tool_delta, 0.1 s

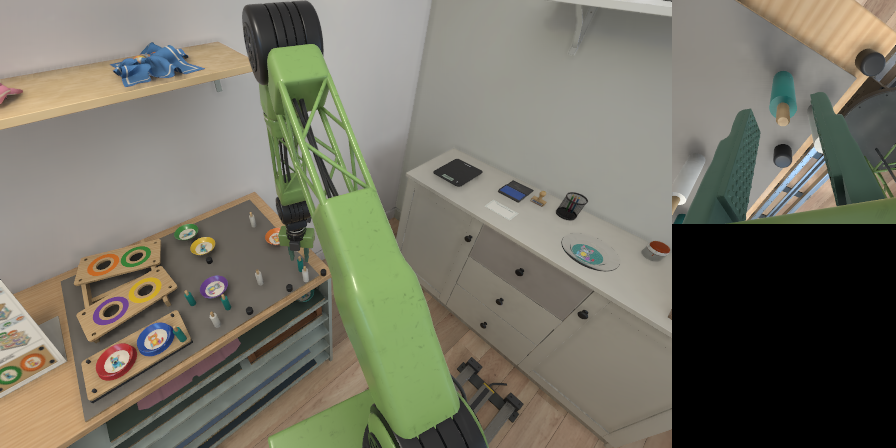R -129 848 700, 0 100 0, 99 0 -11, 40. Base. Camera 921, 0 69 72, 100 0 0

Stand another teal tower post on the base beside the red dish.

R500500525 B500500500
